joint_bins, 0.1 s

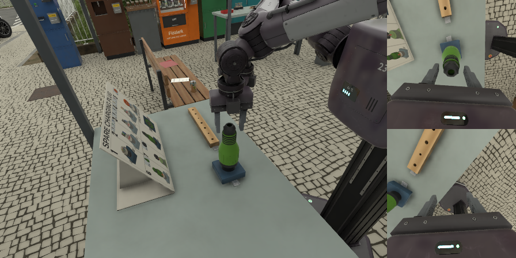R joints 140 57 -129 127 -79 23 8, 384 -251 149, 0 0 -100, -57 -82 0, 72. L joints 142 -6 -134 86 -42 54 -89, 496 -32 205, 0 0 -100, -100 8 0, 60. Torso joints 703. Base. Camera 633 435 583, -5 -79 -62, -99 13 -9

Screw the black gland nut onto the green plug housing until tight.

128 128 128 128 128 128 128 167 132 128 128 126 127 133 126 138 128 128 128 128
